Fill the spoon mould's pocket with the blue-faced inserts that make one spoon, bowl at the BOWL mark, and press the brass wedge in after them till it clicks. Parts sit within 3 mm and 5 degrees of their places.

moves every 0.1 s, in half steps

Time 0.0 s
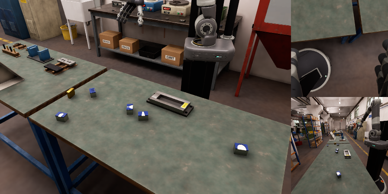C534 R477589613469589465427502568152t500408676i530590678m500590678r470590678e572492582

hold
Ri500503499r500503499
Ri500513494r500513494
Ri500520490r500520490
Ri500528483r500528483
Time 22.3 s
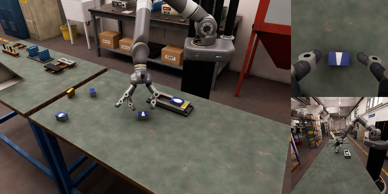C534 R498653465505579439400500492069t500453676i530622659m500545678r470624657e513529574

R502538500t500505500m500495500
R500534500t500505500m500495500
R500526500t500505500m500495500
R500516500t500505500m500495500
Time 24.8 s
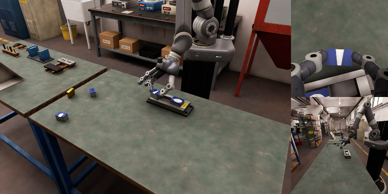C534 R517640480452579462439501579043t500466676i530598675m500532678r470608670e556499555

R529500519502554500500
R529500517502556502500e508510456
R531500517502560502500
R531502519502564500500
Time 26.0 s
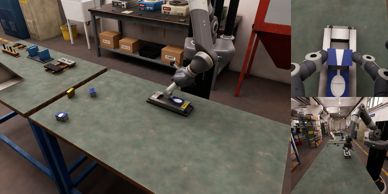C534 R532648493448579533554500584043t500466676i530595676m500532678r470608670e556512524

R500510500500500500500
hold
hold
R504504498
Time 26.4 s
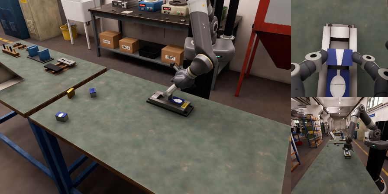C534 R532650493448579534555500584043t500466676i530595676m500532678r470608670e555513523

R508510496
R508510496
R506508496
R504508498
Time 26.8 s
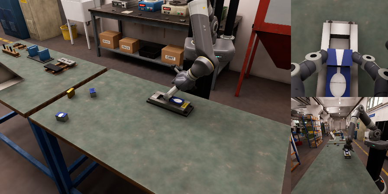C534 R534653492448579533554500584043t500466676i530595676m500532678r470608670e555515520

R502510498
R502512498
R502512500
R502510500
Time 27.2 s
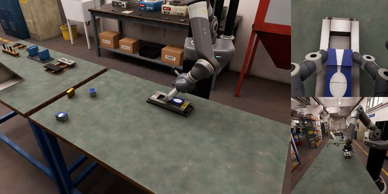C534 R534656492448579534555500584043t500466676i530595676m500532678r470608670e555517518

R502510498
R502506498
hold
R502500500
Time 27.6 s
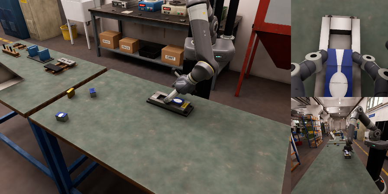C534 R534658492448579533554500584043t500466676i530595676m500532678r470608670e554518517

hold
hold
Rt500513497m500480495
Rt500501500m500499500
R502498500t500498500m500501500
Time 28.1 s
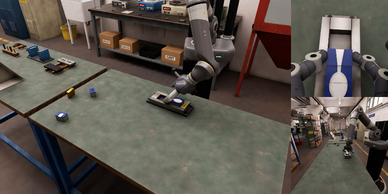C534 R534658492448579533555501584045t500465676i530595676m500533679r470608670e554518517

R500496500t500497500m500502500e494500504
R498486500t500497500m500503500e497494512
R494472500t500493499i500509496m500507499r500505497e503484520
R478454495500496500500t500486500i500519490m500514499r500508494e503472534
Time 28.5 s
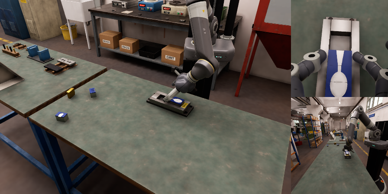C534 R534654491448579533554500584053t500461676i530597675m500537679r470609669e554517519

R454442490500490500500t500488500i500520488m500511500e502466546
R421446485500472500500i500516489m500507500e492466556
R397458480500450502500i500512490r500512490e485470565
R387472481500438502500i500509493e477476565
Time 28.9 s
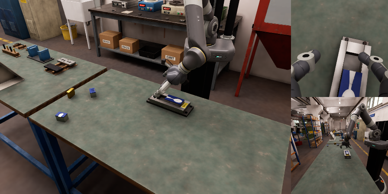C534 R521644488443579524540500592074t500450676i530617663m500548678r470613667e553509532

R385482481500434502500e473480567
R385490481498434502500r500505496e469486565
R387496481498436502500r500505496e465494564
R387498481496438502500r500503497e459502562
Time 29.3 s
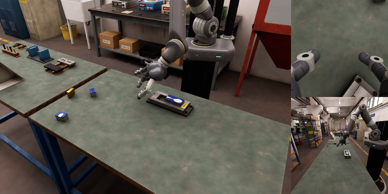C534 R492640482438578492486499599076t500449676i530624657m500549678r470623658e545507545

R387498481496438502500i500500499e451510564
R383498481496438502500r500502498e441520565
R379500481496438502500i500501498e433532563
R377502481496440500500i500503497e430542553
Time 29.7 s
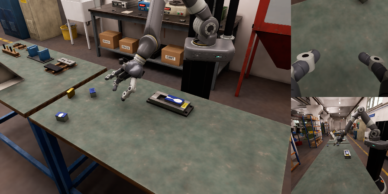C534 R466640477447577464443500582076t500449676i530620661m500549678r470623659e533511558

R377502481496446500500i500503497
R379500481496452502500i500503497
R381502479498456502500
R387504481498462500500i500506495
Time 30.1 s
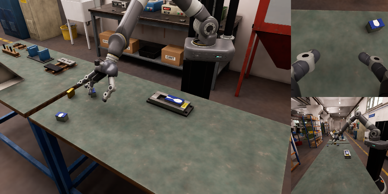C534 R439640472464576446417499555076t500449676i530618663m500549678r470623658e520522558

R393506480498472500500
R397506480498482500500i500505496
R399508480498490500500i500503497
R403512480
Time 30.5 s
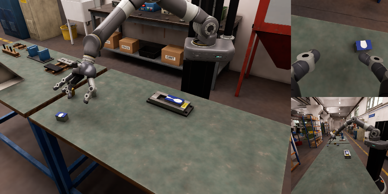C534 R416641468474576440409500541076t500449676i530624658m500549678r470623658e509540551

R413516482
R423518483
R439522485
R455526488
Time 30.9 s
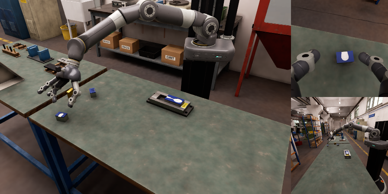C534 R399644464474576440409501541076t500449676i530625657m500549678r470623658e503560544

R474526493
R488520497
R496512498
hold
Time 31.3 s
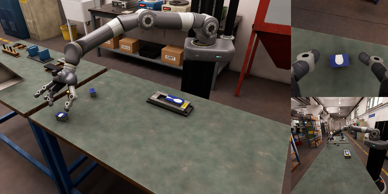C534 R395649463473576440409500541076t500449676i530625657m500549678r470623658e501569542

hold
hold
R500512500t500505500m500495500r500502498
R502528500
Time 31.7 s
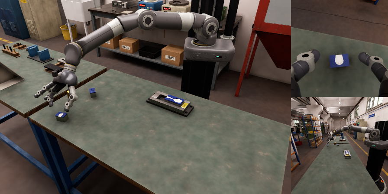C534 R395650463473575440409500541075t500450676i530625657m500548678r470623658e501570542

R500538500t500505500m500495500
R498538500t500505500m500495500r500502498
R500538500t500505500m500495500
R500534500t500505500m500495500
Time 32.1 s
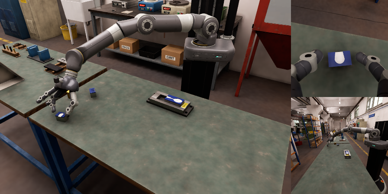C534 R395658463473576440409500541062t500456676i530625657m500542678r470622660e500576542

R500526502t500505500m500495500
R500516502t500505500m500495500
Rt500505500m500494500
R500502500t500505500m500494500
